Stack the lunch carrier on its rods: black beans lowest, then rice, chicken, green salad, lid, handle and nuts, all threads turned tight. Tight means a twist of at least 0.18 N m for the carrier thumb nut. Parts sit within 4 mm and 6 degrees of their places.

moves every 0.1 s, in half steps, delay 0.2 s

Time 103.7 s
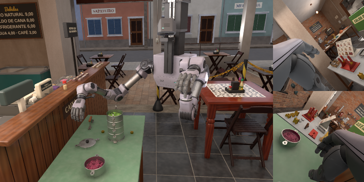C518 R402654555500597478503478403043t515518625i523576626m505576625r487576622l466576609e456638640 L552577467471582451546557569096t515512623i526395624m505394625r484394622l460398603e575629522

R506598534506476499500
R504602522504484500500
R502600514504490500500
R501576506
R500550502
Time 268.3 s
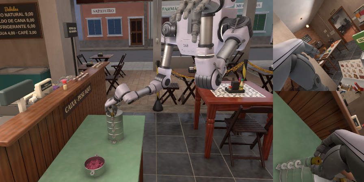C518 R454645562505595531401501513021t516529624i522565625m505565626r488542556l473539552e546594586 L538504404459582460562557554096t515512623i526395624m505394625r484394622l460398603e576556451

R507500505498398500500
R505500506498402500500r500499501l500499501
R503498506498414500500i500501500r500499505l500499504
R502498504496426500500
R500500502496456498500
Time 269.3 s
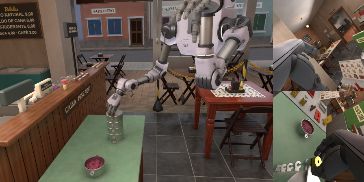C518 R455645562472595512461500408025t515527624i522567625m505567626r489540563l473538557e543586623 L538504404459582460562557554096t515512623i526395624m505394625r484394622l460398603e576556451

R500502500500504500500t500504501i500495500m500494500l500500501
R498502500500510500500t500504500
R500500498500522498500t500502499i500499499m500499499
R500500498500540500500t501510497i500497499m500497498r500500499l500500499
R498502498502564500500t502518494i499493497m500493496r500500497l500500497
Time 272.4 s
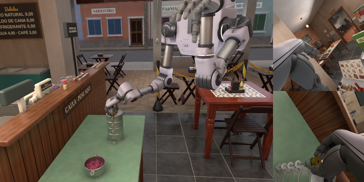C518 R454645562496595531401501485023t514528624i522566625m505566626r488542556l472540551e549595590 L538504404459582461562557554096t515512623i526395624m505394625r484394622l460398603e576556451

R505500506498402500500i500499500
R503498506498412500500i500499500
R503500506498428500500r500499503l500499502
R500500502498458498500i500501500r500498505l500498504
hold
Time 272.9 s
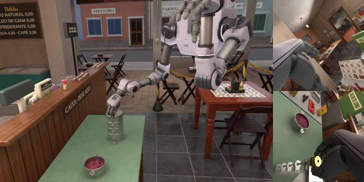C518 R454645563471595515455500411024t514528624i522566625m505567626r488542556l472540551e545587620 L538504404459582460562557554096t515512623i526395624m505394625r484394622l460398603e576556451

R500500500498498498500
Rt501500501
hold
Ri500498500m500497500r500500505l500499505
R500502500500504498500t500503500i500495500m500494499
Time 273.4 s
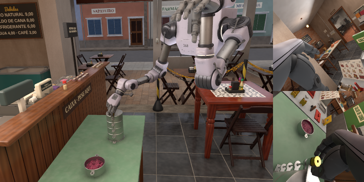C518 R454645563471595512461500408025t515527624i522567625m505567626r489540561l473539555e543586623 L538504404459582460562557554096t515512623i526395624m505394625r484394622l460398603e576556451

R500504500500510498500t500505500
R500504498500524500500t500503499i500499499m500499499l500500501
R500502498500540500500t501511497i500497498m500496498r500500499l500500499
R500502498502566500500t502519494i499493498m500492497r500500497l500500497
R498502496502588500500t503522493i499490498m500489496
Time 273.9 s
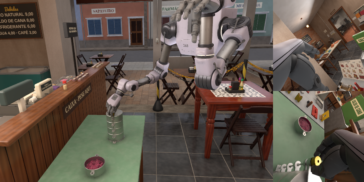C518 R454646562475595516446500416020t514529624i522564625m505564625r489540565l473538559e546588618 L538504404459582460562557554096t515512623i526395624m505394625r484394622l460398603e576556451

R495500494502602500500i499489497r500500497l500500497
R493500495502606500500m500488496r500500497l500500498
R494502497502608500500l500500498
R492502499502610500500r500500497l500500498
R492500499504604500500
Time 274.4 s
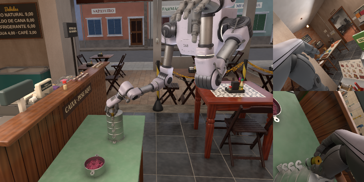C518 R454646562499595530400501494017t515531624i522563625m505563625r489540561l473538555e548594591 L538504404459582460562557554096t515512623i526395624m505394625r484394622l460398603e576556451

R494500501504598500500m500490496r500501497l500501498
R496500500502580500500
R496500500502558500500t503519494i499492498r500501498l500501498
R498500500502534498500m500490496r500501499
Rt503518494r500501499l500501499
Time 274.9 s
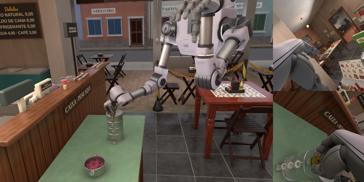C518 R453646562520595523424500564017t515531624i522563625m505563625r488541557l473538553e536592576 L538504404459582460562557554096t515512623i526395624m505394625r484394622l460398603e576556451

Rr500501499l500501499
R500500500500500500500t502517495m500491496l500501499
Ri499492498
R500500498500496500500t502513496i500494498m500493497
R500500498500480500500t501504499i500498499m500498499
R502500496498460500500t500499500i500501500m500501500
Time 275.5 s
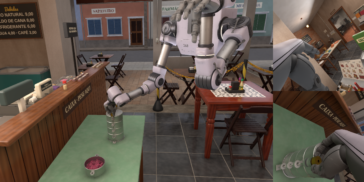C518 R453646562522595522430500571018t515531624i522563625m505563625r488543556l472540551e532590573 L538504404459582460562557554096t515512623i526395624m505394625r484394622l460398603e576556451

R504500496498434500500
R506500497500414500500i500501500m500501500
R508500501500406500500t500499500i500502500
R508500503498400500500t499498500i500503500m500502500
R507500505498398502500t499498500
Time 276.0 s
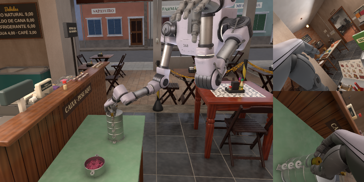C518 R454646561510595529405501531021t515529624i522564625m505565626r488543556l472540551e542594581 L538504404459582460562557554096t515512623i526395624m505394625r484394622l460398603e576556451

R507500505498398502500i500501500r500500501l500500501
R505500506498398500500t500499500r500498505l500499504
R503500506498402500500r500497506l501498505
R503500506498412500500r500498507l501498506
R503498506498428500500r500499505
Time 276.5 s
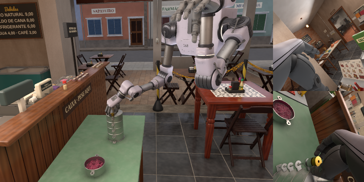C518 R454646562479595523426500433026t515527624i522567625m505567626r488541559l473539553e549591612 L538504404459582461562557554096t515512623i526395624m505394625r484394622l460398603e576556451

R500498502498458498500r500500504l500500503
Rl500500502
R500502500500498498500
hold
Rt500502500i500499500m500497499
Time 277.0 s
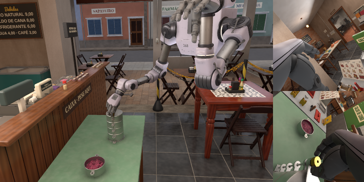C518 R454645562471595512461500408026t515526624i522567625m505567626r489540565l473538559e543586622 L538504404459582460562557554096t515512623i526395624m505394625r484394622l460398603e576556451

R502500500500504500500t500505500i500496500m500494499
R502502502500510500500t500505500
R502502500500522498500t501500500i500496500
R500502498500540498500t501508498i500498499m500497499
R500502496502566500500t502516495i500494498m500493497r500500497l500500498
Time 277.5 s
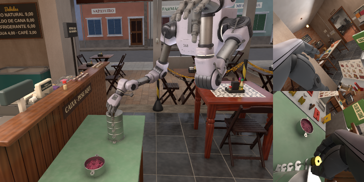C518 R455646563472595513456500410021t514528625i522564625m505564625r489540566l473537559e544586622 L538504404459582460562557554096t515512623i526395624m505394625r484394622l460398603e576556451

R498502496502588500500t502523492i499491497m500489495
R495500494502600500500r500500497l500500497
R494500497502606502500i499490497m500487495r500500497
R492500497502610502500l500500498
R492500499502606500500r500500497l500500498
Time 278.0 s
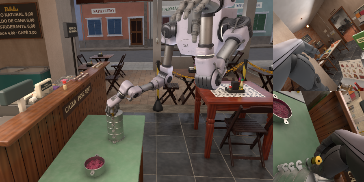C518 R454646562493595529404501473017t515531624i522563625m505564625r489540562l473538556e550594597 L538504404459582460562557554096t515512623i526395624m505394625r484394622l460398603e576556451

R492500501502602500500r500501497l500500498
R494500503504596500500
R496500502504578500500t502520493m500488495r500501498l500501498
R496498502502560500500t502516495i499493498m500490496r500501498l500501498
R498498502502534500500t501514496i500494498m500491496l500501498
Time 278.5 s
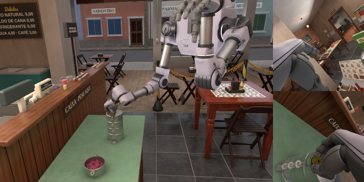C518 R453646562518595524420500560017t515531624i522563625m505563625r488541558l473538554e536592576 L538504404459582460562557554096t515512623i526395624m505394625r484394622l460398603e576556451

Rt501513496i500495498r500501499
R502500500500500498500r500501499l500501499
Rt501515495i500494498
Rt502518494i499492498m500489495l500501499
R502498500500496500500t501515495i499493498m500491496
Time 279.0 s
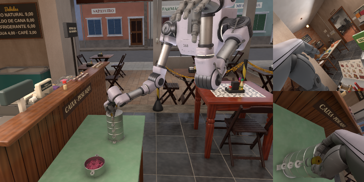C518 R453646562522595522429500571018t515531624i522563625m505564625r488543556l472539552e532590573 L538504404459582460562557554096t515512623i526395624m505394625r484394622l460398603e576556451

R502498500500478500500t500505499i500498499m500497499
R504498498500456500500t500499500i500501500m500501500l500499501
R506498497500430500500
R506498497500410500500t499499500m500501500
R508500501498394500500t499499500i500501500
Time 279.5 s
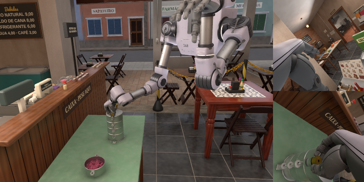C518 R454646562515595528411500546021t516530624i522565625m505565626r488543556l473539552e539593578 L538504404459582460562557554096t515512623i526395624m505394625r484394622l460398603e576556451

R508500503498388500500t499499500m500501500
R508500503498388502500
R506498503498388502500t500499500
R505498506498396500500
R502498504498414500500
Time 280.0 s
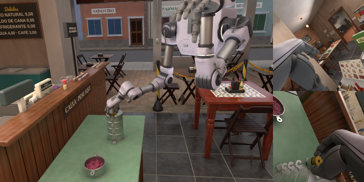C518 R455646562487595529409501458023t515528624i522566625m505567626r488543556l473539552e551594598 L538504404459582460562557554096t515512623i526395624m505394625r484394622l460398603e576556451

R502498502498448500500
Rt500499500r500499502l500500501
R500498498498496500500r500499505l500499504
Rr500499505l500499505
R500500500t500501500m500497499r500498508l500499506
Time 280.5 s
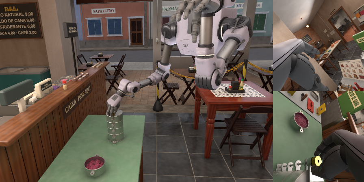C518 R455645562475595518442500418024t515527624i522566625m505567626r488542558l473538553e547589616 L538504404459582460562557554096t515512623i526395624m505394625r484394622l460398603e576556451

Rt500504500i500497500m500494499
hold
Rt500499500i500497500m500501500
Ri500496500m500501500
hold
Rt501513497i500496499m500493498r500500499l500500499
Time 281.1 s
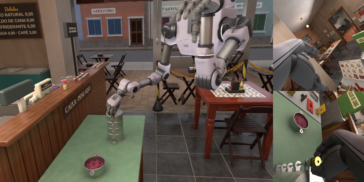C518 R455645562474595518442500418021t515528624i522564625m505564625r489540566l473538559e548589617 L538504404459582460562557554096t515512623i526395624m505394625r484394622l460398603e576556451

Rt502522494i499492497m500489496r500500497l500500497
Rt502517495i500494497m500492497
Rt502519494i499491497m500491496r500500497
Rt502522492i499489496m500489495r500500497l500500498
Rt502523491m500488494l500500498
Rt502524491i499488496m500487495r500500497l500500498
R500500500500502500500r500501497l500501498
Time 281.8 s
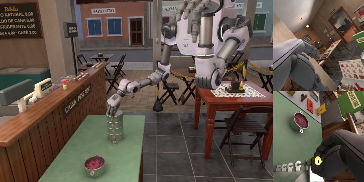C518 R455646562475595518442500418017t515531624i522562625m505563625r489540561l473538555e548589617 L538504404459582460562557554096t515512623i526395624m505394625r484394622l460398603e576556451

R500500500500512500500l500501498
R498500498500524500500
R498500498500540500500m500487494r500501498l500501498
R496500496500550500500
R496500496500556500500
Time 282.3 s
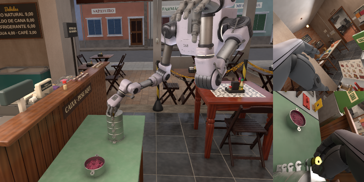C518 R455646562477595521432500426016t514531624i522562625m505563625r488541558l473539553e549590614 L538504404459582460562557554096t515512623i526395624m505394625r484394622l460398603e576556451

R496500498502556500500t504526490m500486494r500502499l500501499
R496500498502558500500t504524491m500487494
R496500498500556500500
R496500498500554500500
R496500498502556500500
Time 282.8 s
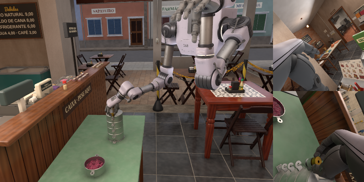C518 R454646562492595529404500471016t514531624i522561625m505563625r488543555l472540551e551594599 L538504404459582460562557554096t515512623i526395624m505394625r484394622l460398603e576556451

R496500500502556500500
R496498500502558500500t505526490m500486494
R496500500500556500500t504524491i499490496m500487494
R496500500500556500500t505527490i499488496m500485494
R496498500502558500500t505531487i499486495m500484493
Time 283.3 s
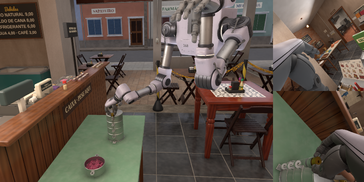C518 R454646562508595530403500524016t514531624i522561625m505563625r488543555l472540551e545594584 L538504404459582460562557554096t515512623i526395624m505394625r484394622l460398603e576556451

R496500500502554500500t506534485i499485495m500482492
R496500502500546500500i499484494m500482491
R498498502500536500500i499485494
R500498500500520498500
R500500500500508498500
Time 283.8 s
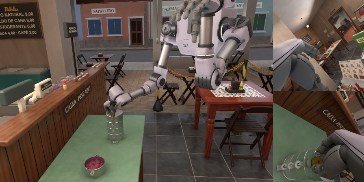C518 R453646562521595522427500568016t513531624i522561625m505563625r488543555l472540551e533590573 L538504404459582460562557554096t515512623i526395624m505394625r484394622l460398603e576556451

hold
R502498500
hold
Rt506526490i499489496m500486494
R502500500500498500500t502509498i500496499m500495498
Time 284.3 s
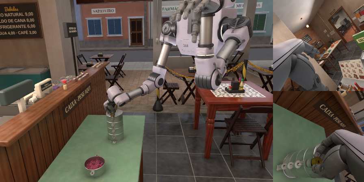C518 R453646562522595522429501571016t513531624i522561624m505563625r488543555l472540551e531590573 L538504404459582460562557554096t515512623i526395624m505394625r484394622l460398603e576556451

Rt499500500i500501500m500501500
Rt500499500
hold
R500500500t500499500i500500499m500500499
Rt500498500i500502500m500502500
Rt501493500i501507500m500506500r500499503l500499502
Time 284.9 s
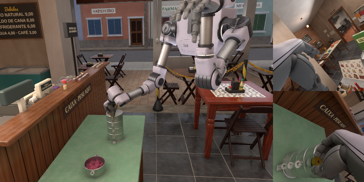C518 R453646562522595522429501570021t513528624i522563624m505566625r488543555l472540551e532590573 L538504404459582460562557554096t515512623i526395624m505394625r484394622l460398603e576556451

Rt501495500i501508501r500499505l500499504
Rt501497500i500505501m500503500r500499505l500499505
Rt501500500i500501500m500499500r500499505l500499505
R500500500500496500500t501503500i500499500r500498506l500499505
R502500500500478500500m500499500l500499504
R504500500500456500500t501508499i500497500m500498499r500499502l500499501
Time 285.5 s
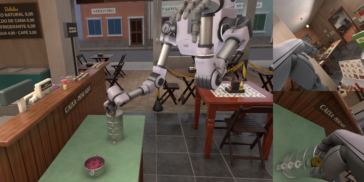C518 R453646562522595522429501570032t514524624i523571625m505571625r488542561l473539556e532590573 L538504404459582460562557554096t515512623i526395624m505394625r484394622l460398603e576556451

R508502499500430500500t500501500i500499500m500499500r500500501l500500501
R508502499500410502500t500501500i500499500m500499500
R508500501500398502500t500506498i500497499m500497499r500500499l500500499
R508500503498392500500t500499500i500499500m500499500r500499500l500499500
R507500505498388500500
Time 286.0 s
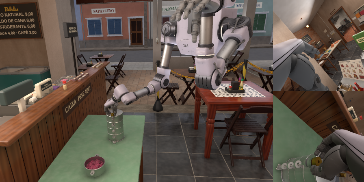C518 R454646562506595531402500518025t515528624i522568625m505568625r489540566l473538560e547594587 L538504404459582460562557554096t515512623i526395624m505394625r484394622l460398603e576556451

R505498507498390500500t500496501r500500501l500500501
R503498506498398500500
R502498504498412500500
R502500502498448500500
hold
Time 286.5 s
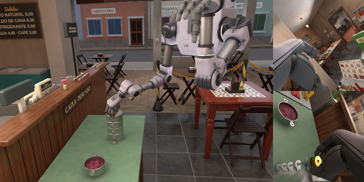C518 R455646562479595524426501433026t515527624i522568625m505567625r489540566l473537560e550592610 L538504404459582461562557554096t515512623i526395624m505394625r484394622l460398603e576556451

R500500498498498498500
hold
hold
Rt500502500i500499500m500499500
Rt500505500i500496500m500496500
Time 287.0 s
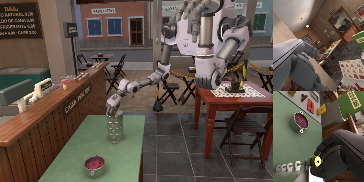C518 R455646562475595518443500418026t515526624i522567625m505567625r489540566l473537560e547589617 L538504404459582460562557554096t515512623i526395624m505394625r484394622l460398603e576556451

Rt500505500
Rt499500500i500496500m500496500
R500500500t500499500i500495500m500495500
Rt500502499i500499500m500499500
Rt501516495i500495498m500495497r500500499l500500499
Rt503530490i499489496m500490495r500500497l500500497
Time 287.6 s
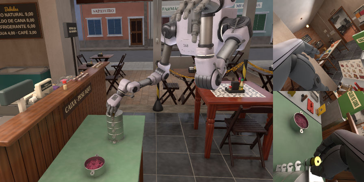C518 R455645562475595518443500418021t515527625i522563626m505563626r489540566l473537560e547589617 L538504404459582460562557554096t515512623i526395624m505394625r484394622l460398603e576556451

Rt504537484i499483493m500484492
Rr500500497l500500497
Ri499482493m500483492r500500497l500500498
Rl500500498
Rr500500497l500500498
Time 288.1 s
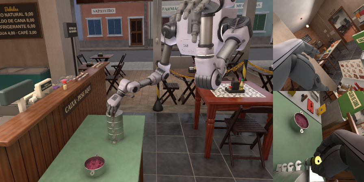C518 R455646562475595518443500418016t516532624i522562625m505563625r489540563l473537556e547589617 L538504404459582460562557554096t515512623i526395624m505394625r484394622l460398603e576556451

R498500498500502500500
R498500498500512500500r500501497l500501498
R498500498500524500500
R498500496500538500500
R496500496500552500500i499484494r500501498l500501498
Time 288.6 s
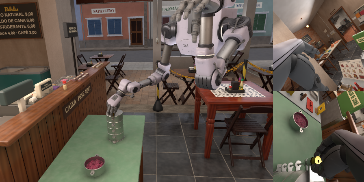C518 R455646562476595519438500422016t515532624i522562625m505563625r488541558l473538553e549590614 L538504404459582460562557554096t515512623i526395624m505394625r484394622l460398603e576556451

R496500496500556500500
R496498498502558500500
R496498498502558500500
R496500498502554502500
R496498500502540502500t508534484r500501500l500501500
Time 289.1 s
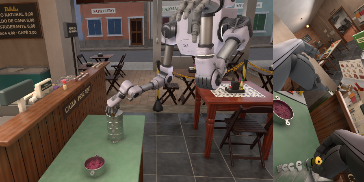C518 R455646562489595528408501460016t512531624i522561624m505564625r488542556l472539551e551594599 L538504404459582460562557554096t515512623i526395624m505394625r484394622l460398603e576556451

R498498500500528500500
R498498500500520500500
R500498500500518500500
R500498500500518500500t509534484m500482491
R498500500502520500500
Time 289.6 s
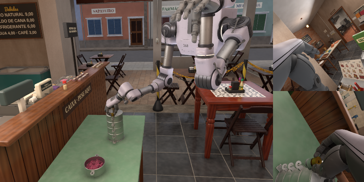C518 R454646562497595531400500490016t513532624i522561624m505563625r488543556l472540551e549595591 L538504404459582460562557554096t515512623i526395624m505394625r484394622l460398603e576556451

R498500498502520500500
R500498498500520500500
R500498500500520500500
R498500500500518500500
R498500498500518500500
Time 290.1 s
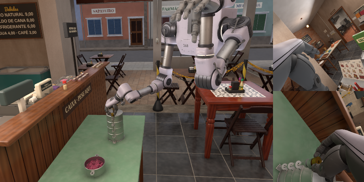C518 R454646562503595531400500509015t515532624i522561625m505563625r488543556l472540551e547594586 L538504404459582460562557554096t515512623i526395624m505394625r484394622l460398603e576556451

R498498500500522500500
R498498500500536500500
R498500500500550500500
R496500498500556500500
R496498500502554498500
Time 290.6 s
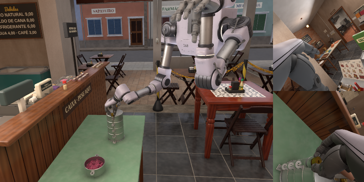C518 R454646562511595529406500534015t515532624i522561625m505563625r488543556l472540551e541593580 L538504404459582460562557554096t515512623i526395624m505394625r484394622l460398603e576556451

R498498500502546498500
R498498500500538500500
R500498500500522500500
hold
hold
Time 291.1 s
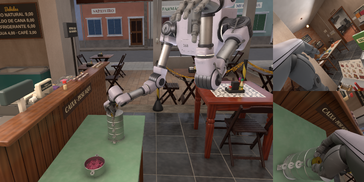C518 R453646562521595522427501568015t514532624i522561624m505564625r488543556l472540551e533590573 L538504404459582460562557554096t515512623i526395624m505394625r484394622l460398603e576556451

R500500500500500500500
hold
hold
hold
hold
Rt508532486i499486495
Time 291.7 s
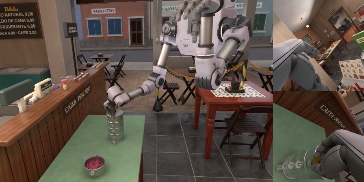C518 R453646562522595522428500570015t514532624i522561624m505564625r488543556l472540551e532590573 L538504404459582460562557554096t515512623i526395624m505394625r484394622l460398603e576556451

R502500500500500500500t504516495i499493498m500491496
Rt499500500i500501500m500499500
Rt500499500m500501500
hold
Rt501500500i500501500m500501500
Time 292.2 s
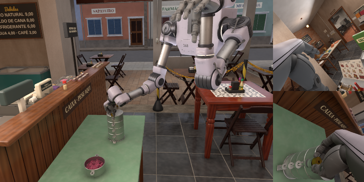C518 R453646562522595522428500569018t513530624i522562625m505565625r488543556l472540551e532590573 L538504404459582460562557554096t515512623i526395624m505394625r484394622l460398603e576556451

Rt500499500m500501500
Rt500495500i500505500m500505500r500500501l500500501
Rt501494500i501508500m500506500r500498505l500499504
Ri501508500m500504500r500497506l501498505
Rt501498500i500503500m500501500r500498507l501498506
Ri500499500m500498500r500499505
Rl500500503
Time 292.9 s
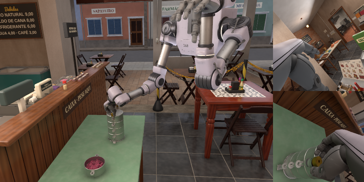C518 R453646562522595522428501570033t515524624i523571625m505572625r489540561l473538555e532590573 L538504404459582460562557554096t515512623i526395624m505394625r484394622l460398603e576556451

Rm500498500r500500502
R498498500l500500501
hold
hold
hold
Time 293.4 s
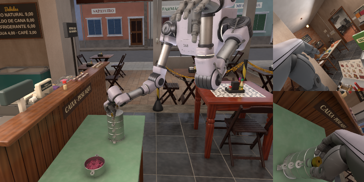C518 R453646562522595522428500570031t515524624i522569625m505570625r489540566l473538559e532590573 L538504404459582460562557554096t515512623i526395624m505394625r484394622l460398603e576556451

R502500500500478500500t500503500i500498500m500498500
R504500502500454500500i500499500m500498499
R510504503500432500500t501511497i500496499m500494498r500500498l500500498
R508502501500412500500t500501500i500499500m500499500r500500501l500499500
R508500501500400500500t500504499i500499500m500498500r500500499l500500499
R506500503498394502500t500508498i500497500m500497499r500500497l500501498
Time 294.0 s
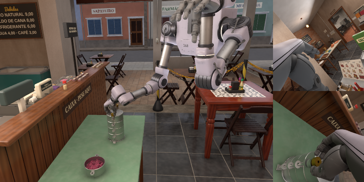C518 R454646562512595529407501536022t516529623i522567624m505566624r489540565l473538559e543594582 L538504404459582460562557554096t515512623i526395624m505394625r484394622l460398603e576556451

R506500503498394500500m500496499r500500497l500500497
R507500505498392500500t500507499r500500497l500500498
R503498506498402500500t498503500i500499500m500498500r500500497l500500498
R501498506498418500500t496500500i500501500l500500498
R499500506498448500500t495498500m500499499r500501497
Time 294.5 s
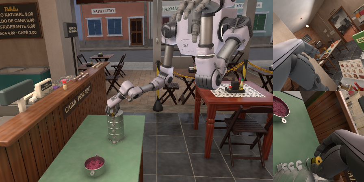C518 R455646562485595527414501450018t518532623i522565625m505565625r489540563l473538556e551593604 L538504404459582460562557554096t515512623i526395624m505394625r484394622l460398603e576556451

R497500506498482500500t495496501i500502501r500501499l500501499
Ri500502501r500501501l500501500
Rt500498501r500500502l500500501
Rt501500500m500499500r500500503l500500502
R500500500t501497501m500501501r500499505l500499505
